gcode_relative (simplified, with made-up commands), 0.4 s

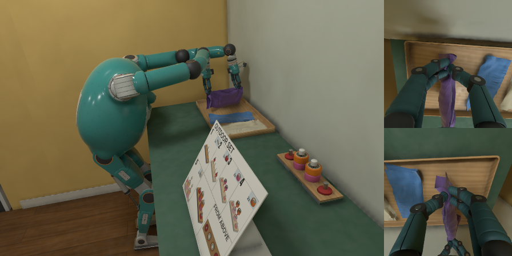R 519 126 133, 8 1 -100, -3 100 1, 0, tips 0 -7 147, 12 8 148, -12 8 149. L 712 136 137, 21 0 -98, 4 -100 1, 0, tips 0 5 146, 12 -5 148, -12 -7 146. Base. Camera 196 -1453 667, 11 89 -43, 98 -16 -9

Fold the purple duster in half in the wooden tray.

T1 G91 G1 X-0.1 Y-0.4 Z23.0 A0.0 B0.0 C-0.5 S0.0
T2 G91 G1 X0.1 Y-5.6 Z22.2 A0.0 B0.0 C-0.7 S0.0
